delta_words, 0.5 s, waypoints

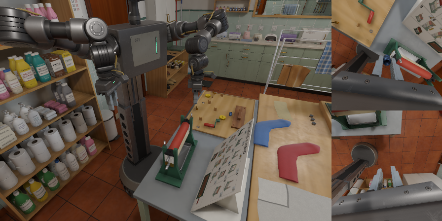R -229 383 630, 0 100 0, -25 0 -97, 24. L 149 485 834, 0 100 1, -10 1 -99, 21. Base. Camera 1614, -1 55 83, 100 3 0

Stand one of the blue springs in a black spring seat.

R right 0 cw 1 L left 47 down 12 near 45 cw 17 close 4 B500500500
